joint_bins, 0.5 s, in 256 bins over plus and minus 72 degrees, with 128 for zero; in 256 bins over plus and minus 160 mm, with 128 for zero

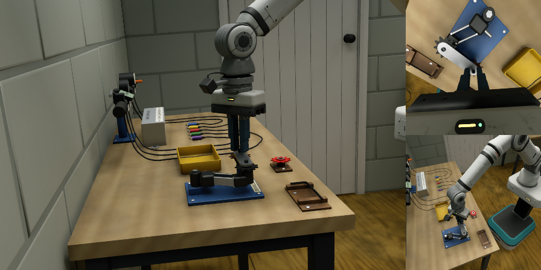R joints 0 46 79 0 54 153, 700 0 88, 1 0 -100, 46 -89 1, 14. Torso joints 489. Camera 1099 828 352, -35 -91 -25, -93 37 -7

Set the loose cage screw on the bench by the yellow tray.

128 128 128 128 128 141 33 128
